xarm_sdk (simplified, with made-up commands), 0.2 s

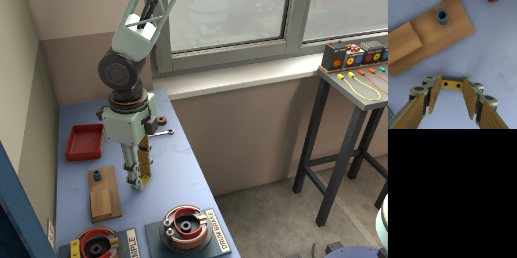R 754 -336 28, 0 0 -100, -61 -80 0, 43. Camera 805 324 694, -23 -75 -62, -95 30 -1
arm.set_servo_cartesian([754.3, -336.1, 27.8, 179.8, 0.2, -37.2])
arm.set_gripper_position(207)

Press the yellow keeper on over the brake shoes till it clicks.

arm.set_servo_cartesian([754.3, -336.1, 38.8, 179.8, 0.1, -37.2])
arm.set_gripper_position(162)
